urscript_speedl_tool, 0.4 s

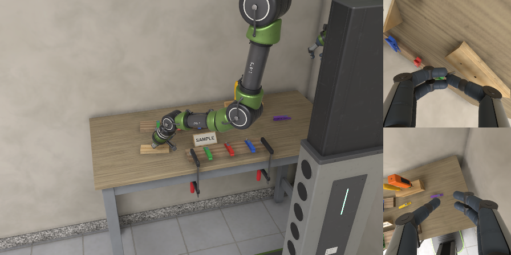R 571 677 1676, -8 87 49, 100 6 6, 25, tips 0 -22 145, 12 20 146, -12 21 146. L -136 995 1470, -1 68 74, -78 46 -43, 0, tips 0 7 129, 12 -8 131, -12 -5 129. Base. Camera 1038, 0 53 85, 100 1 0

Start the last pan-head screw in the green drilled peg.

speedl(in_tool([0.000, 0.000, 0.000, 0.00, 0.00, 0.00]), a=5) # right
rq_move(205) # right
set_thumb([0.000, 0.000, 0.000]) # right
set_index([0.000, 0.000, 0.000]) # right
set_middle([0.000, 0.000, 0.000]) # right
speedl(in_tool([0.000, 0.001, 0.001, -0.02, -0.01, -0.02]), a=5) # left
rq_move(255) # left
set_thumb([0.000, 0.000, 0.000]) # left
set_index([0.000, 0.000, 0.000]) # left
set_middle([0.000, 0.000, 0.000]) # left
set_base([0.000, 0.000, 0.000])
